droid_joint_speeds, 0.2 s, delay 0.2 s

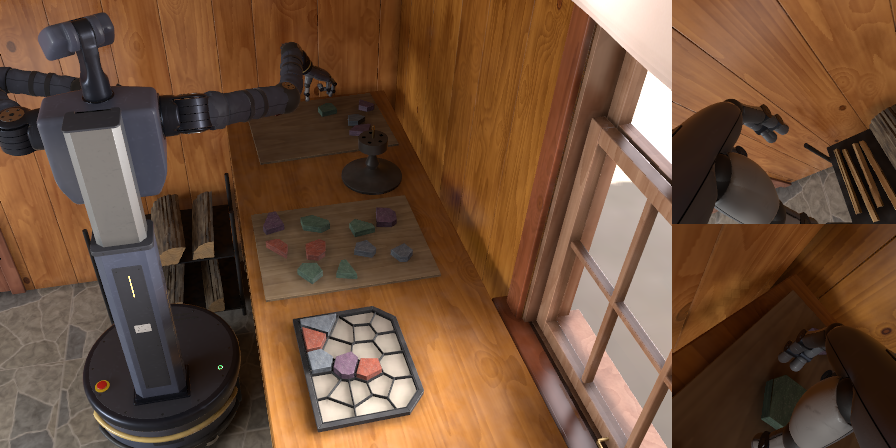R joints 61 60 -54 55 38 -76 70, 580 -665 888, 0 0 -100, 27 -96 0, 72, tips 15 4 125, 24 91 126, 6 91 125, -10 40 66, -22 40 59. L joints 94 33 -99 136 53 -97 112, 412 84 945, 0 0 -100, -99 -15 0, 85, tips 15 3 125, 24 -97 125, 6 -97 126, -10 -40 66, -21 -39 59. Torso joints 664. Base. Camera -1608 -291 2143, 75 -15 -64, -20 -98 0

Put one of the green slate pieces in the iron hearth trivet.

[-0.06, 0.07, 0.02, 0.03, 0.03, 0.01, 0.03, 0.28, -0.004, -0.066, -0.003, 0.002, 0.030, 0.000, 0.000, 0.032, 0.002, -0.002, 0.001, 0.009, 0.002, 0.000, 0.005, 0.00, 0.01, 0.00, 0.00, 0.00, 0.01, 0.00, 0.11, 0.000, 0.000, 0.000, 0.000, 0.000, 0.000, 0.000, 0.000, 0.000, 0.000, 0.000, 0.000, 0.000, 0.000, 0.000, 0.000, 0.000, 0.000, 0.00]
